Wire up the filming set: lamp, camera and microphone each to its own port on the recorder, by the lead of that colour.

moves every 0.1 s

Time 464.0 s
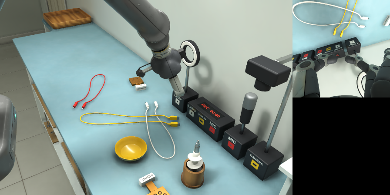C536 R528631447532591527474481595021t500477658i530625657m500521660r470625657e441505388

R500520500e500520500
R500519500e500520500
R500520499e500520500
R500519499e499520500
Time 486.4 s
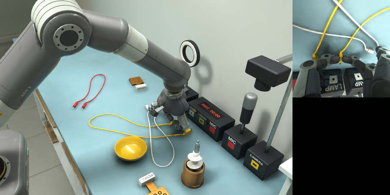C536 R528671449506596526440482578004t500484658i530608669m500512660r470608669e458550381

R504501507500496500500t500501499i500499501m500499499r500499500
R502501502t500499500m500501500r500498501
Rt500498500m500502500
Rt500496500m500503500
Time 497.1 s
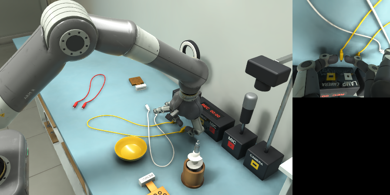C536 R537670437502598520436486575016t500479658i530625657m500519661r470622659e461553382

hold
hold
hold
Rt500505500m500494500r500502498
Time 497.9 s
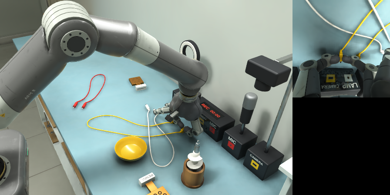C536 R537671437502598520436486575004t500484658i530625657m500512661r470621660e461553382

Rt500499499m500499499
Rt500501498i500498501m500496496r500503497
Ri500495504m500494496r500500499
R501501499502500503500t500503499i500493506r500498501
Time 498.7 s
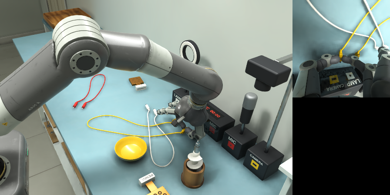C536 R538670436488593535439466571003t500484658i530612667m500511660r470612667e467559374

R502500498510500508500t500505497i500492505m500491496r500497502
R502500497506500505500t500503499i500498501m500496498r500500501
R501500496500500500500t500501500i500505497m500500499r500501500
R501500497495500496500t500498500m500502500
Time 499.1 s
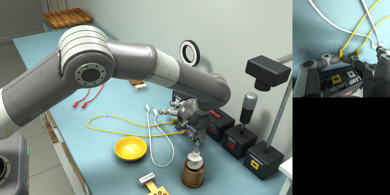C536 R538670435485591539440460569003t500485658i530610668m500511660r470612667e470562370

R502500497493500494500t500497500m500503500
R503500497493500493500t500495500m500504500
R503499497492500493500i500504497m500507500r500504497
R502499497491500493500i500508494m500505500r500506495
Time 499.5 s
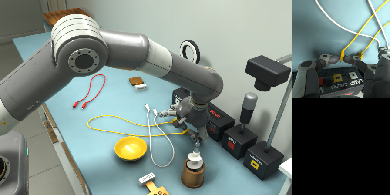C536 R540670433494596528437474573013t500480658i530614665m500517660r470614666e467558374

R502499497491500492500i500509493r500506495
R502501497492500492500i500507494r500505496
R502502498492500493500i500505496r500506495
R502502499494500495500i500503497
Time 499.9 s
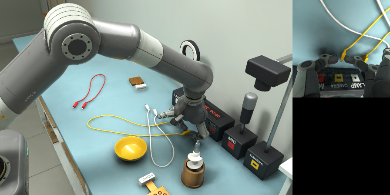C536 R541671432504598517435490575016t500480658i530623658m500519660r470618663e462554380

R501500499i500502498r500505496
Rr500505496
Rr500505496
Rr500503497
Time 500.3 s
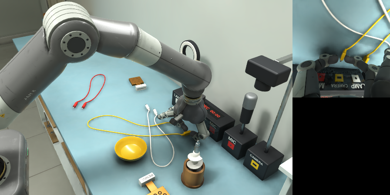C536 R541671432505599516435491576016t500480658i530624657m500519660r470623659e461554381

hold
hold
hold
R500498499
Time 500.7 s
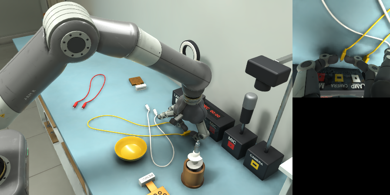C536 R541671432505599516435491576016t500479658i530624657m500519660r470624657e461554381

R501497497
R501497496
R502498496
R502499496
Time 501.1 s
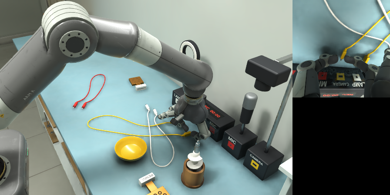C536 R542670430505599516435491575016t500479658i530624657m500519660r470625657e461553381

R502499496
hold
hold
hold
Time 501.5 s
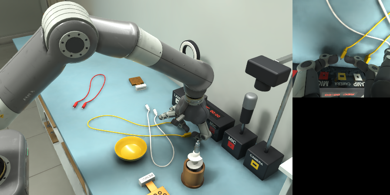C536 R542669430505599516435491576016t500479658i530624657m500519660r470625657e461553380

hold
hold
hold
hold
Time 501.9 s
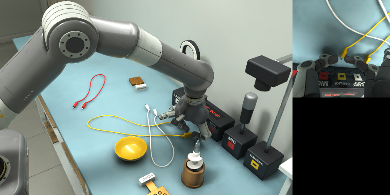C536 R542669430505599516435491576016t500479658i530624657m500519660r470625657e461553380

R499500500501503499500
R498501500503506497500
R496500500505508495500
R495500499507510493500
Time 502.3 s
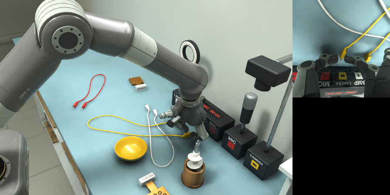C536 R541670430512597520442490581016t500479658i530624657m500518660r470625657e459550379

R495500500507511492500
R495500501507512492500
R495501501508512493500
R496501500508511493500
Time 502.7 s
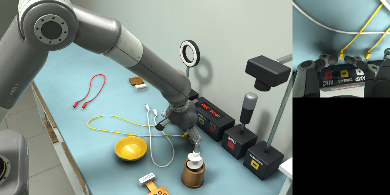C536 R540670430528592527457487589016t500479658i530624657m500518660r470625657e453544376

R497500500505508495500
R497500501503505497500
R497500503502502498500
R497500505
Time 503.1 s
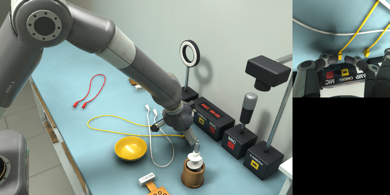C536 R538670431534589529462484591016t500479658i530624657m500518660r470625657e450542375

R499498506500500500500
R499498504
R499498502
R499498503
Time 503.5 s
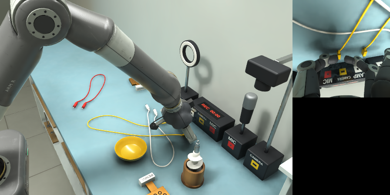C536 R538669433534590529462484591016t500479658i530624657m500518660r470625657e450542377

R499498504
R499499503
hold
hold
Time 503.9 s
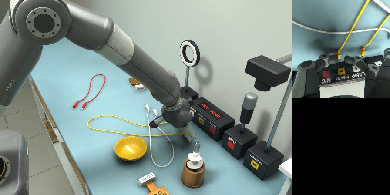C536 R538669434534590529462484591016t500479658i530624657m500518660r470625657e449542377

R500500500
hold
hold
hold
R499499502
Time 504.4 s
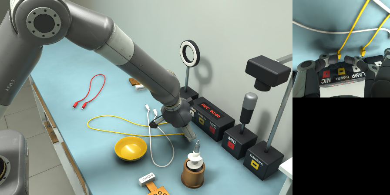C536 R538669434533590529462484591016t500479658i530624657m500518660r470625657e449542377

R499498503
R498498503
R499499503
R499500504
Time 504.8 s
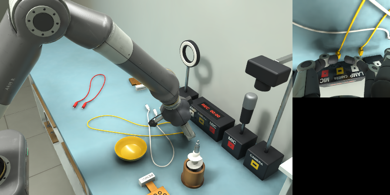C536 R537668435534590529462484591016t500479658i530624657m500518660r470625657e449541378

R499501504
hold
R499500501
hold
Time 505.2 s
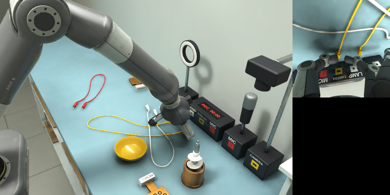C536 R537668436533590529462484591016t500479658i530624657m500518660r470625657e449542379

hold
hold
hold
R500501501
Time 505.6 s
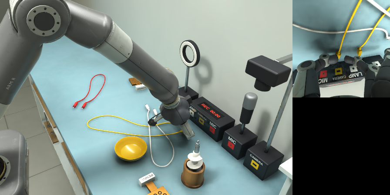C536 R537668436534590529462484591016t500479658i530624657m500518660r470625657e449542379

R499502502
R499504503
R499504503
hold
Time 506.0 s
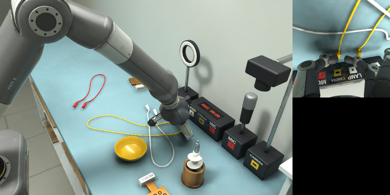C536 R536670437534590529462484591016t500480658i530624657m500518660r470625657e449542380

hold
hold
hold
R497500497495503502500
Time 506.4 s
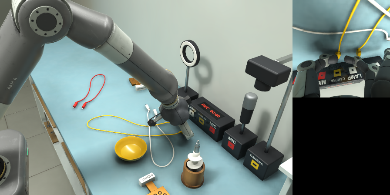C536 R536670437533590528463485592015t500480658i530624657m500518660r470625657e449542380

R494500494491505505500
R493501496488505511500t500502499i500498502m500496498r500498502
R496503496486505516500t500504498i500493506m500493497r500493506
R498509499487504517500t500503500i500501500m500497500r500501500
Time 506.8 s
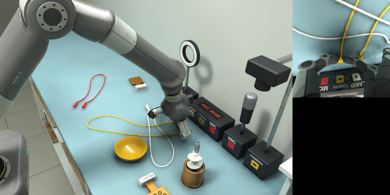C536 R533671435518598510471496596009t500482657i530621660m500514658r470621660e448545391

R500512501490503515500t500501500i500502498m500500501r500502499
R501509500494502511500t500503499i500499501m500497499r500499501
R501504501497501507500t500504501i500502498m500496501r500501499
hold
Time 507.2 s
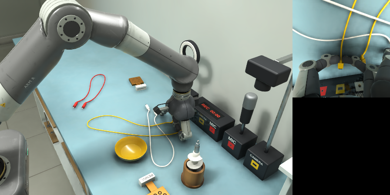C536 R533674435503600501474499596004t500485657i530623658m500512659r470621661e455553396

Rt500500501m500500501
Rt500502499i500499501m500496498r500503497
Rt500505497i500494505m500491495r500499501
Rt500508496i500493506m500487493r500495504
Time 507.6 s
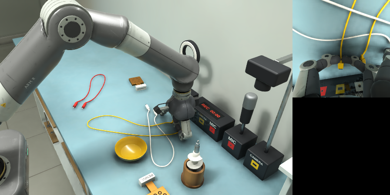C536 R533674435503600501474500597001t500486657i530622659m500510659r470620661e455554397

Ri500492506r500492506
Ri500492506r500491507
Ri500492506
Ri500492506r500492506
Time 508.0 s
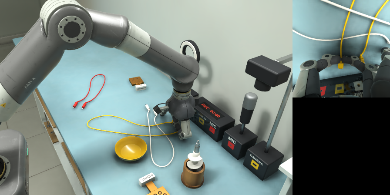C536 R533674436503600503474498596000t500486657i530618662m500510659r470616665e455553396

R500501498r500492506
R501500497i500492506
R501500498
R500499498i500492505
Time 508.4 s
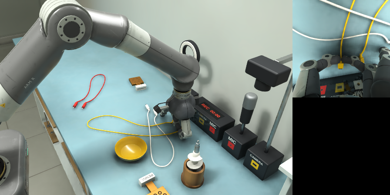C536 R533673436503600503474498596000t500486657i530614665m500510659r470612667e455553396

R500497498i500492505
R501494498i500492505
R501490499i500492505e494496504
R500483500i500492505r500499501
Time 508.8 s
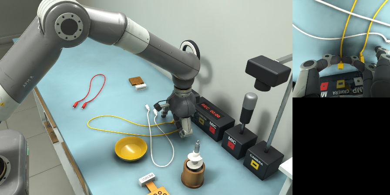C536 R533670435503600502474499596000t500486657i530605671m500510659r470609670e454552396

R499481501i500492505
R500485500i500492504
R500492500
hold
